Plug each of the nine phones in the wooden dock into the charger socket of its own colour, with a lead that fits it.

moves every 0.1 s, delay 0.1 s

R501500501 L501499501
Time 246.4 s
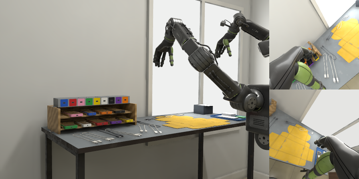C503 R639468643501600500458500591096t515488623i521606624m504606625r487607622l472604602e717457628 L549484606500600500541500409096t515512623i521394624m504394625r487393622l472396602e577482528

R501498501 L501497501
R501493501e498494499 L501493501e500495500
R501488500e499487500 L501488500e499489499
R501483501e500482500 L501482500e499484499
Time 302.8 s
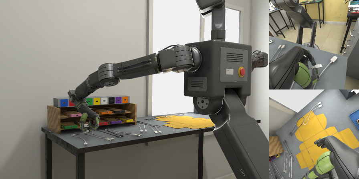C503 R620510698428542444495577564096t515488623i521606624m504606625r487607622l472604602e694475641 L450569557488590457404502530002t518467607i520445609m507455562r490457556l478458551e477499538

L495497505501528498500
L495497504501529498500
L495497504501529498500
L495498503501528499500e497488497
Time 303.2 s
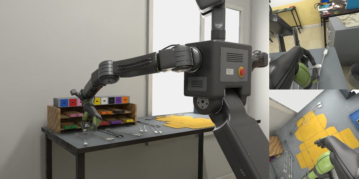C503 R620510698428542444495577564096t515488623i521606624m504606625r487607622l472604602e694475641 L447568559475590465423503564002t518467607i520445609m507455562r490457556l478458551e476497537

L495498503501528499500
L495498504500528498500
L494497504500528498500t499494496
L494497503500528499500
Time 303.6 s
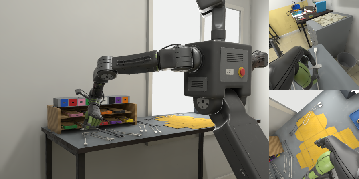C503 R620510698428542444494577564096t515488623i521606624m504606625r487607622l472604602e694475641 L445567562465591480457503590002t518467607i520445609m507455562r490457556l478458551e475492535

L494498504499528499500
L494498504499528499500
L494497504499529499500
L494497503499529499500
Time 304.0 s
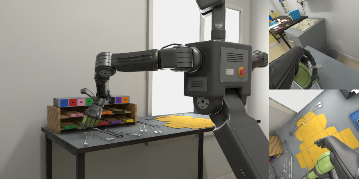C503 R620510698428542444495577564096t515488623i521606624m504606625r487607622l472604602e694475641 L442567565461592496500505600002t518467607i520445609m507455562r490457556l478458551e474488530

L493498503499528499500
L493498504498528499500
L493498504498528499500
L493498504499528498500
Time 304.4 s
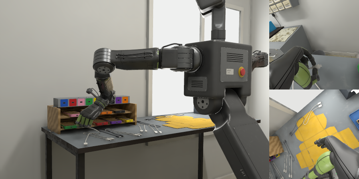C503 R620510698428542444494577564096t515488623i521606624m504606625r487607622l472604602e694475641 L439566567464593511543507590002t518467607i520445609m507455562r490457556l478458551e473485522

L492498505499528498500
L490500508499527499500e502500478
L487503515500520500500e501506492
L484506520500511500500t500493495i501510494e499504511
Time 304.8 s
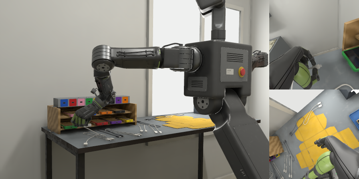C503 R620510698428542444494577564096t515488623i521606624m504606625r487607622l472604602e694474641 L436566571473594523577507564002t518467607i520445609m507455562r490457556l478458551e473484512

Re500502500 L485507521t500494496i501509495e499504520
L487505518500501500500t500492495i500511494e500505519
L490504514t500491494i499512492e500504518
L492504511t500492495i499510493
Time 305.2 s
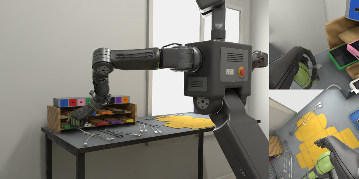C503 R619510698428542444495577564096t515488623i521606624m504606625r487607622l472604602e694474641 L429569580476594525583507555001t518467607i522445609m507455562r490457556l478458551e473486518

L495502506t501494496i499509494
hold
hold
hold
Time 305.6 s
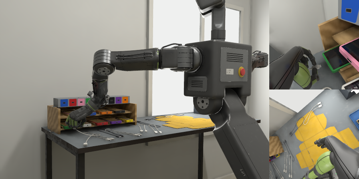C503 R620510698428542444494576564096t515488623i521606624m504606625r487607622l472604602e694475641 L427570584476594525583507555001t517466607i521445609m507455562r490457556l478458551e473487522

hold
hold
hold
hold
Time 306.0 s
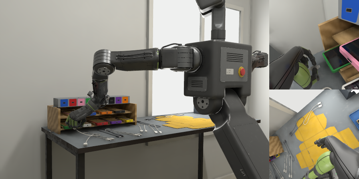C503 R620510698428542444495577564096t515488623i521606624m504606625r487607622l472604602e694475641 L427570584476594525583507556001t517466607i521445609m507455562r490457556l478458551e473487522

hold
hold
hold
hold
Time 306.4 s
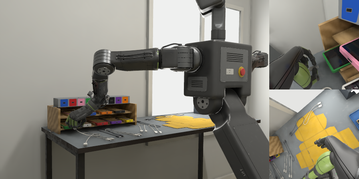C503 R620510698428542444495577564096t515488623i521606624m504606625r487607622l472604602e694475641 L427570583476594525583507556001t517466607i521445609m507455562r490457556l478458551e473487522

hold
hold
hold
hold
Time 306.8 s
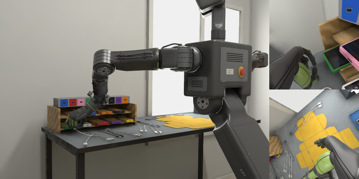C503 R620510698428542444495577564096t515488623i521606624m504606625r487607622l472604602e694475641 L427570583475594525583507556001t517466607i521445609m507455562r490457556l478458551e473487522

Lt501494497i500507496
Lt501492497i500506497
Lt501491497i500507497
Lt501490495i500508495
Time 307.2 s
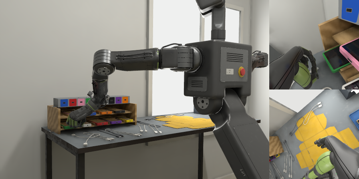C503 R620510698428542444495577564096t515488623i521606624m504606625r487607622l472604602e694475641 L427570583475594525583507556000t518462604i521452605m507455562r490457556l478458551e473487522

Lt502488494i502510494
Lt502486492i502511492
Lt502487493i502510493m500499499r500499499l500499499
L501498498t502490495i502507495m500500498r500499498
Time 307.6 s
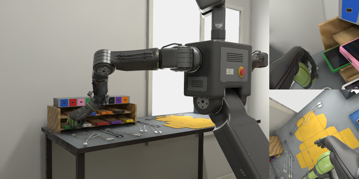C503 R620510698428542444495577564096t515488623i521606624m504606625r487607622l472604602e694475641 L427570583475594525583507556000t517461605i520452606m507455562r490457556l478458551e473487522

L503493495502497500500t501495497i501502497m500500501r500501500l500501500
L505487491504494501500t500504499i499491500m500501504r500504504l501501502
L506488489505493501500t500511501i498483501m500501508r500504507l501502507
L506494489506492501500t500513502i498483502m500502509r500501507l501502506
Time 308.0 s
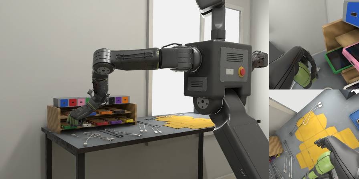C503 R620510698428542444495577564096t515488623i521606624m504606625r487607622l472604602e694475641 L428567582474593526580506559000t517461604i520449606m507455563r490459556l478459551e473486520

L506501490505493501500t500508502m500501508r500500504
L506507491504494501500i499497501m500500505r500500502l500500502
L505511492504494500500r500500502l500500502
L504512493504495500500r500500502
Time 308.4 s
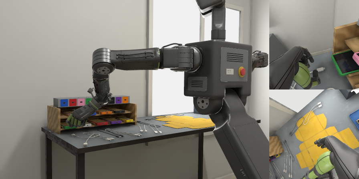C503 R620510698428542444495577564096t515488623i521606624m504606625r487607622l472604602e694475641 L430567578469590530573502568013t517473607i518433608m507457573r490460563l479461557e473487516

L502507495t500499500i500501500
Lr500499501l500500501
L501499499r500499501
hold
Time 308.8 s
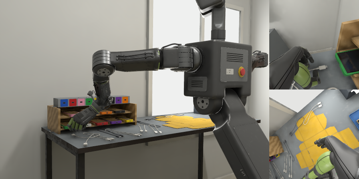C503 R620510698428542444495577564096t515488623i521606624m504606625r487607622l472604602e694475641 L431571576468589532570500571012t517472607i517434608m507457574r490460565l479461559e473488516

hold
hold
L495504504500505500500
L490509508500510500500
L490512508500511500500
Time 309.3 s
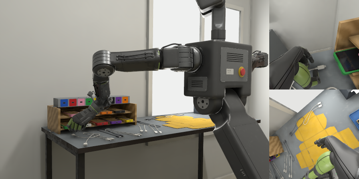C503 R620510698428542444495577564096t515488623i521606624m504606625r487607622l472604602e694475641 L429573578470589534575500566012t517472607i517434608m507457574r490460566l479460559e473489516

L492512506500509500500
L496511503500505500500
L499508500
L500507499
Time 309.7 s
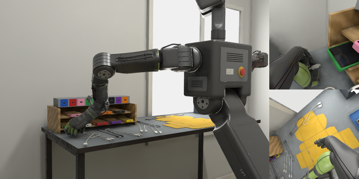C503 R619510698428542444495577564096t515488623i521606624m504606625r487607622l472604602e694475641 L427578580473589536581500559012t517472607i517434608m507457574r490460566l479460559e473491518

L500505499
L500502500
L500502499
hold
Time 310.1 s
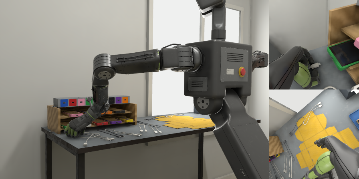C503 R620510698428542444494577564096t515488623i521606624m504606625r487607622l472604602e694475641 L427579580473589537581500559012t517472606i517434608m507457574r490460566l479460559e473492519

Li500500499
Lt500496501i500505500
hold
Li500505500
Lt500497500i501505500
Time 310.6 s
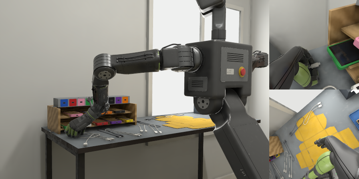C503 R620510698428542444494577564096t515488623i521606624m504606625r487607622l472604602e694475642 L427579580473589537581500559007t518469606i518438608m507457574r490460566l479460559e473492519

Li501505500
Lt500497500i501505500
Lt499497500i500505500
Lt500499500i500502499
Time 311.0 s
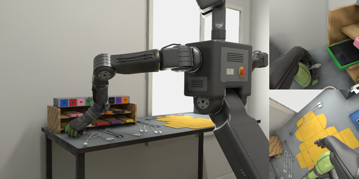C503 R620510698428542444495577564096t515488623i521606624m504606625r487607622l472604602e694475642 L427579580473589537581500559003t518467606i519443608m507457574r490460566l479460559e473492519

Lt500495497i501505496m500500498r500500498l500500498
Lt501491495i502508494m500500497r500500497
Lt501490495i502509494m500500497l501500497
L500497498t500490495i502511495m500500497r500500497
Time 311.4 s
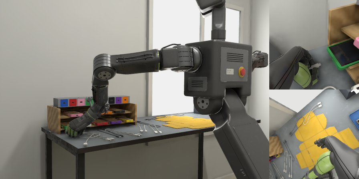C503 R620510698428542444495577564096t515488623i521606624m504606625r487607622l472604602e694475641 L427579580473589537581500559001t519466606i519443607m507457572r490460564l478460558e473492519

L500492498m500500497r500500497l501499498
L500488499t500492496i501509496m500500497l500500498
L500486499t500495498i499506497m500500497r500500497l500500498
L500485499t500496498i499505497m500500497l500500498
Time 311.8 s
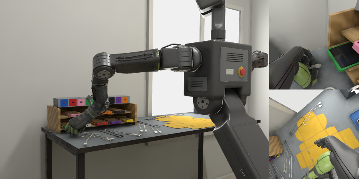C503 R619510698428542444495577564096t515488623i521606624m504606625r487607622l472604602e694475641 L427576580473589537581500559001t518466606i520444608m507456568r490460561l479460555e473491517

L500484499m500500497r500499497l500499498
L501489500m500500497l500499498e500493498
L500496499m500499498l500499498e500496500
Lm500499498r499499498e500500501
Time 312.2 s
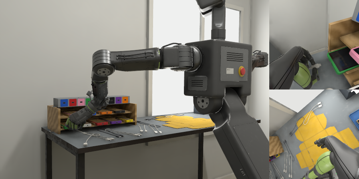C503 R620510698428542444494576564096t515488623i521606624m504606625r487607622l472604602e694474641 L427571580473589537581500559001t518466606i519444608m507456564r491459557l479459552e473488515

hold
hold
L507495492497500500500t501495497i501506497r500499500
L512491486494500499500t501494497i501507496
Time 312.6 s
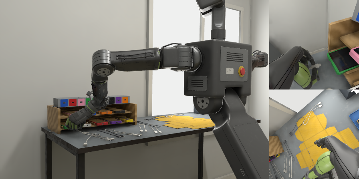C503 R620510698428542444495577564096t515488623i521606624m504606625r487607622l472604602e694474641 L427571580473589536581500559002t518466606i519444608m507455563r490458556l478459551e473488515

L513490486492500498500
L510491491491500498500t500493496
L503496500493500499500r500499499
L496501509497500499500
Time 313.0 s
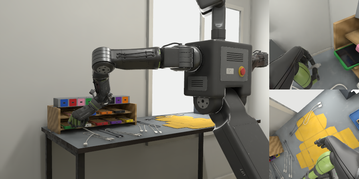C503 R620510698428542444494576564096t515488623i521606624m504606625r487607622l472604602e694474641 L432567575475594525581506559002t518466606i518444608m507455563r490457556l478459551e473486513

L491504514
L490505515
L491505514e500502521
L492503511
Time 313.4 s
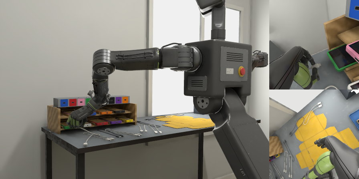C503 R619510698428542444495577564096t515488623i521606624m504606625r487607622l472604602e694475641 L428570582476594523581506559002t518466606i518444608m507455563r490457556l478459551e473487522

L495500506
L499499501500500500500
hold
hold
L498500502499501500500
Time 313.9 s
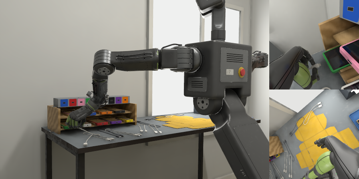C503 R620510698428542444495577564096t515488623i521606624m504606625r487607622l472604602e694475641 L427570584476594523581506559002t518466606i518444608m507455563r490457556l478459551e473487524

L496499506499501499500
L496499507499501499500
L496499505499501499500
L498499502
